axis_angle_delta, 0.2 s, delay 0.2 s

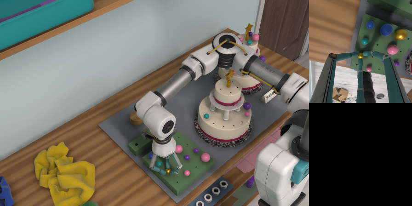R 370 174 73, -1 -7 -100, -24 -97 7, 16, tips 0 -14 199, 13 8 199, -13 7 200. Camera -177 645 1158, 56 -44 -71, -65 -76 -4

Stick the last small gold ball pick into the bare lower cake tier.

position: 0.0 -1.1 4.1; rotation: 0.11 0.00 0.99 1.5; gripper: 0.1; thumb: 0.0 0.4 -0.1; index: -0.5 -0.4 -0.2; middle: 0.5 -0.3 -0.2
